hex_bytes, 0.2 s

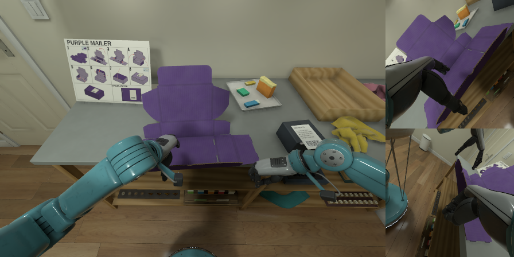R 217 509 207, -6 100 -7, -95 -4 31, 0, tips 12 42 122, 22 47 125, 4 51 126. L -70 442 255, 1 100 5, -23 5 -97, 96, tips 15 12 123, 21 -106 124, 4 -106 125. Base. Head 0 49. Camera 1346, 0 75 66, 100 0 0

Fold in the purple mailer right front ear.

800800800800800800FFF80080080080080080080080080081D7C19D572B7FF756018800800800800800800800800800800800800800800
